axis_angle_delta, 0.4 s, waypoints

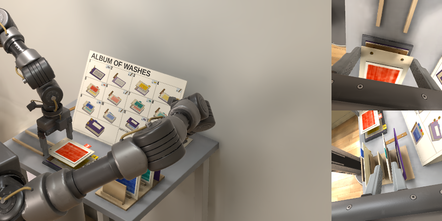R 549 -216 154, -28 67 -69, 96 15 -24, 20. L 409 117 57, 0 0 -100, 99 15 0, 99. Camera -325 -1206 1136, 57 61 -54, 72 -69 -2

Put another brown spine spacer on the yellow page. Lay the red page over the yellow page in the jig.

right position: 0.0 0.0 0.0; rotation: 0.31 0.80 -0.51 0.1
left position: 0.0 -0.2 -0.8; rotation: 0.00 0.01 1.00 0.5; gripper: 9.7
